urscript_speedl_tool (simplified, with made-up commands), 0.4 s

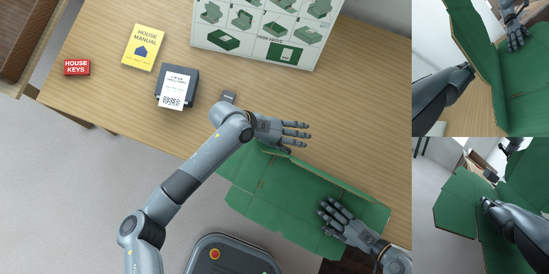R 422 1165 -107, -20 96 17, -67 -26 69, 29, tips 58 103 74, 33 142 97, 6 154 100, -22 145 97. L 197 1046 170, 25 97 5, -96 25 15, 28, tips 58 -104 74, 33 -143 96, 6 -153 102, -22 -144 97. Base. Camera 1888, 0 99 16, 100 0 0

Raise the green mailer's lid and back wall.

right: speedl(in_tool([0.000, 0.000, 0.000, 0.00, 0.00, 0.00]), a=5)
right: rq_move(220)
right: set_thumb([0.000, 0.000, 0.000])
right: set_index([0.000, 0.000, 0.000])
right: set_middle([0.000, -0.003, 0.001])
right: set_ring([0.000, 0.000, 0.000])
left: speedl(in_tool([0.165, 0.028, 0.011, -0.08, 0.15, 0.13]), a=5)
left: rq_move(174)
left: set_thumb([0.000, 0.001, 0.000])
left: set_index([0.000, 0.000, 0.000])
left: set_middle([0.000, -0.002, -0.003])
left: set_ring([0.000, 0.000, 0.000])
set_base([0.000, 0.000, 0.000])
